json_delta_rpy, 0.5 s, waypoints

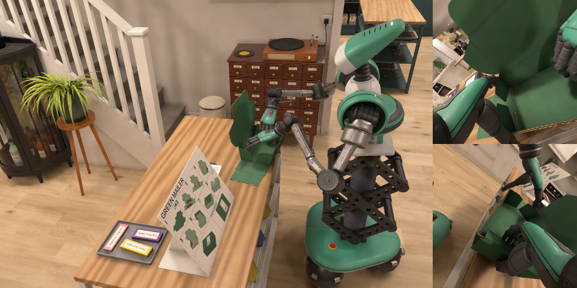R 460 -50 845, -1 0 -100, 15 99 0, 48, tips 15 17 124, 21 80 125, 4 81 125, -12 77 122, -28 79 109. L 471 147 877, 12 1 -99, -99 -4 -12, 96, tips 14 28 115, 21 -122 114, 4 -122 115, -12 -123 111, -29 -120 90. Base. Camera 248 1603 1884, 25 -80 -55, -96 -26 -6

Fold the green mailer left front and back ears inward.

{"right": {"position": {"x": 0.5, "y": 1.0, "z": -1.8}, "rotation": {"roll": -2.4, "pitch": 0.3, "yaw": -0.5}, "grip": 0.27, "thumb": {"thumb_x": 0.8, "thumb_y": 12.9, "thumb_z": -1.3}, "index": {"index_x": -0.9, "index_y": -8.5, "index_z": -0.8}, "middle": {"middle_x": 0.0, "middle_y": -5.7, "middle_z": 0.0}, "ring": {"ring_x": 0.0, "ring_y": -3.7, "ring_z": 0.0}, "little": {"little_x": -0.1, "little_y": -3.4, "little_z": 0.0}}, "left": {"position": {"x": 11.9, "y": -2.7, "z": -2.3}, "rotation": {"roll": -0.2, "pitch": 0.2, "yaw": 0.0}, "thumb": {"thumb_x": 1.2, "thumb_y": 3.0, "thumb_z": -3.1}, "index": {"index_x": -0.1, "index_y": -1.9, "index_z": -1.3}, "middle": {"middle_x": 0.0, "middle_y": -1.7, "middle_z": -1.1}, "ring": {"ring_x": 0.1, "ring_y": -1.5, "ring_z": -1.0}, "little": {"little_x": 0.0, "little_y": -0.4, "little_z": 0.2}}, "base": {"forward": -0.2, "left": 0.0, "turn_left": 0.0}}
